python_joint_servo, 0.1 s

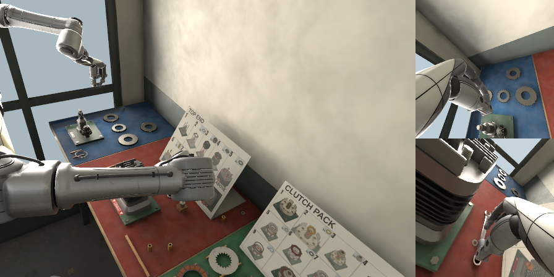R joints 81 38 -115 84 -27 20 100, 580 -4 900, 0 3 -100, 3 100 3, 12, tips 16 31 122, 18 71 123, 7 47 80, -11 43 72. L joints 88 105 -84 122 -109 69 -108, 504 441 1169, 0 0 -100, -87 -50 0, 0, tips 19 -44 122, 19 -57 124, 7 -47 74, -11 -45 65. Torso joints 819. Base. Camera 155 -748 1757, 53 62 -58, 80 -59 11
right.servo_j([1.418, 0.670, -2.009, 1.462, -0.471, 0.348, 1.740])
right.gripper.move(0.012)
right.move_thumb(0.016, 0.031, 0.122)
right.move_index(0.018, 0.071, 0.123)
right.move_middle(0.007, 0.047, 0.080)
right.move_ring(-0.011, 0.043, 0.072)
left.servo_j([1.530, 1.832, -1.467, 2.123, -1.908, 1.202, -1.878])
left.gripper.move(0.000)
left.move_thumb(0.019, -0.044, 0.122)
left.move_index(0.019, -0.057, 0.124)
left.move_middle(0.007, -0.047, 0.074)
left.move_ring(-0.011, -0.045, 0.065)
torso.move(0.819)
base.move(0.000, 0.000, 0.000)

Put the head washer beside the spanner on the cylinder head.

right.servo_j([1.416, 0.674, -2.008, 1.462, -0.471, 0.351, 1.737])
right.move_index(0.018, 0.071, 0.124)
right.move_middle(0.007, 0.047, 0.081)
left.servo_j([1.531, 1.832, -1.465, 2.124, -1.907, 1.204, -1.877])
left.move_thumb(0.020, -0.046, 0.121)
left.move_index(0.020, -0.055, 0.123)
left.move_ring(-0.010, -0.045, 0.066)
